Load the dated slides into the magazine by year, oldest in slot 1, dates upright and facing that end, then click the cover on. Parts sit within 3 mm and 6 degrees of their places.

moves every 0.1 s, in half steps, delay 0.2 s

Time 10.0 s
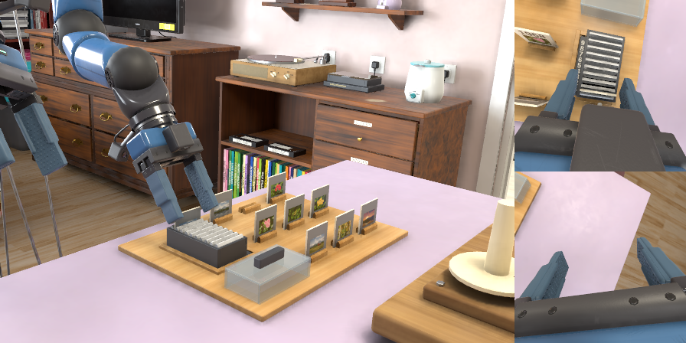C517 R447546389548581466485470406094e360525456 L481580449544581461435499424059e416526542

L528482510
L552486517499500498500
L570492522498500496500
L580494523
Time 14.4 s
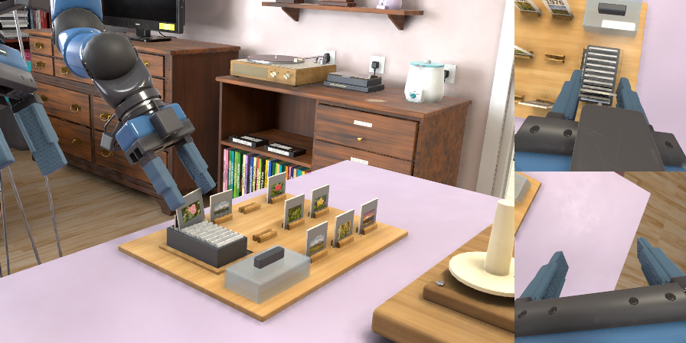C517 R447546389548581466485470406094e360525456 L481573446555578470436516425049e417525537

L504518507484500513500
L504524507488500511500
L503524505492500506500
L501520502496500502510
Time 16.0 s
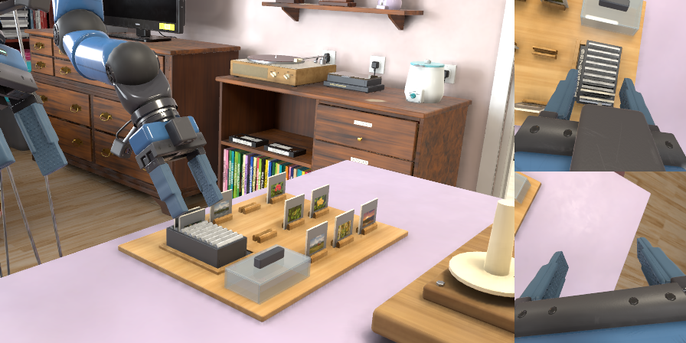C517 R447546389548581466485470406094e360525456 L484575449547579460435500424059e417526541

L590502554
L592506558499500498500
L591504556
L581504550499500498500
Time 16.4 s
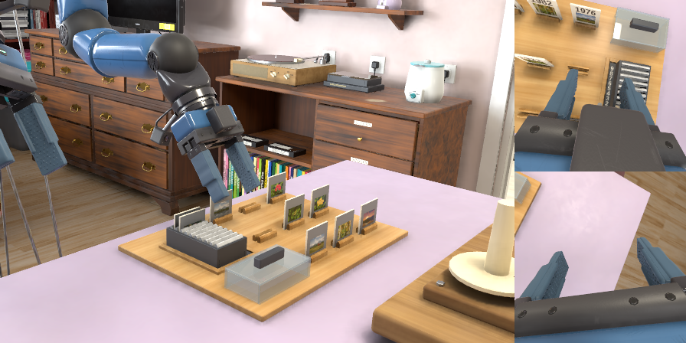C517 R447546389548581466485470406094e360525456 L502574459546579460435500424059e421525542

L568502543
L549502533
L531502520
L515500508
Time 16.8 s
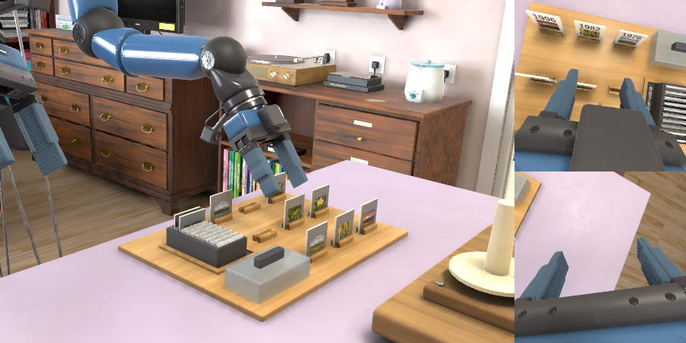C517 R447546389548581466485470406094e360525456 L519576471547578459435500424059e427524541

hold
hold
hold
hold
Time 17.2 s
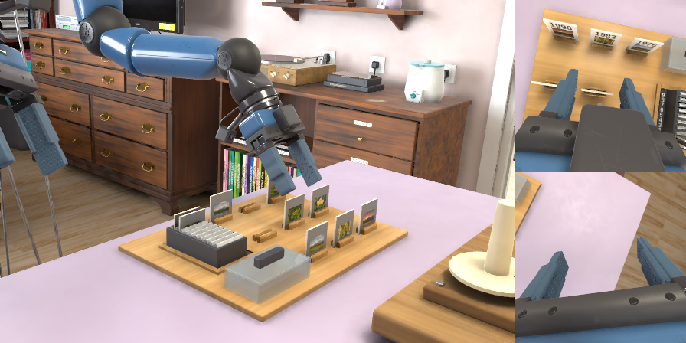C517 R447546389548581466485470406094e360525456 L522576472547578459435500424059e428524541

L500520500
L500538500500500500487
L500528500
L500510500
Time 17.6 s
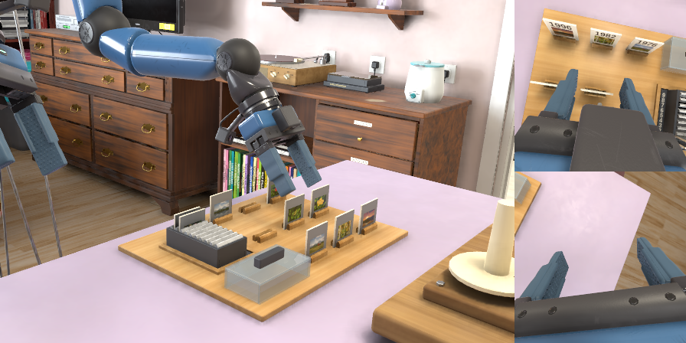C517 R447546389548581466485470406094e360525456 L521579472547578460435500424059e429524541

hold
hold
hold
L500500500500500500496
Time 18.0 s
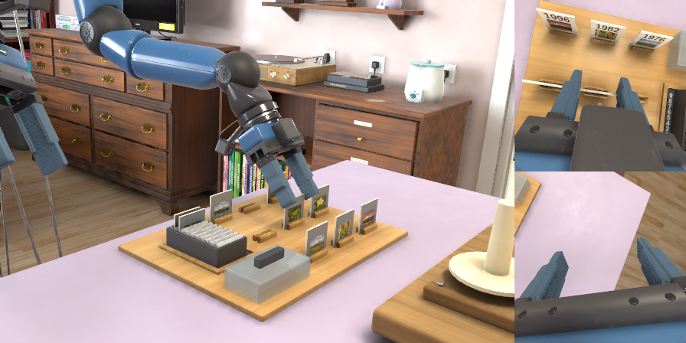C517 R447546389548581466485470406094e360525456 L522581471547578459435500424050e429524540

hold
hold
hold
L497484499
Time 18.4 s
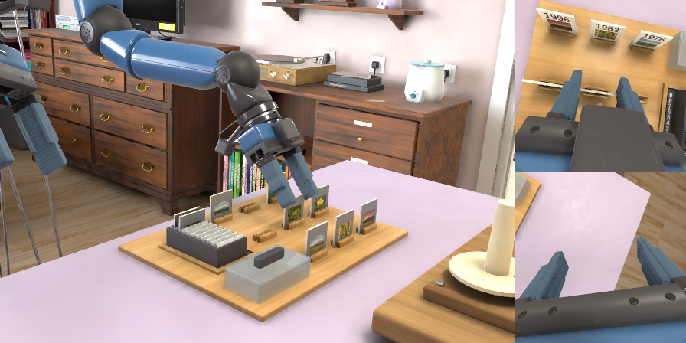C517 R447546389548581466485470406094e360525456 L521581471547578459435500424049e429524540

L493468495
L474462482504500498500
L454466468505500497500
L436474457506500494500
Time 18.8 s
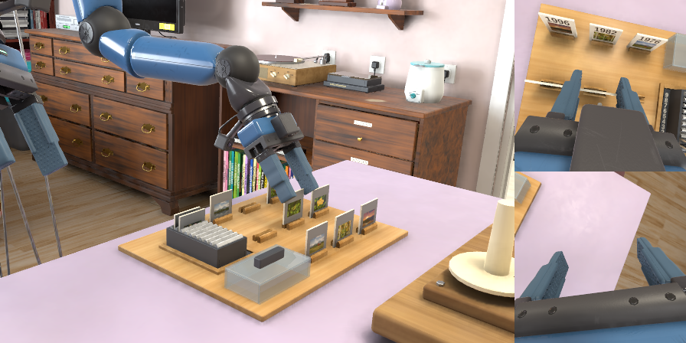C517 R447546389548581466485470406094e360525456 L520577471547578460435500424049e427524541

L429484452505500493500
L428490450508500494500
L430490449508500494500
L427490448506502494500
